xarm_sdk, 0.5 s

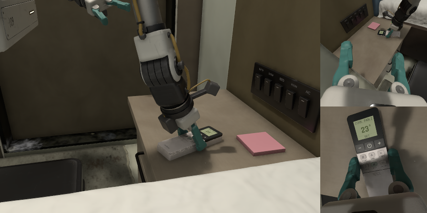R 490 -138 20, 41 14 -90, 33 -94 0, 50. L 364 177 266, 58 -75 -33, -81 -46 -37, 72. Camera 288 -645 334, 23 89 -40, 97 -24 1
right.set_servo_cartesian([490.5, -137.8, 20.3, 180.0, -25.9, 19.3])
right.set_gripper_position(585)
left.set_servo_cartesian([364.1, 176.7, 266.4, -131.3, -60.5, -105.0])
left.set_gripper_position(850)

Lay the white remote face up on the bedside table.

right.set_servo_cartesian([490.6, -136.8, 31.5, 180.0, -25.9, 19.3])
right.set_gripper_position(526)
left.set_servo_cartesian([364.1, 176.5, 266.4, -131.3, -60.4, -105.1])
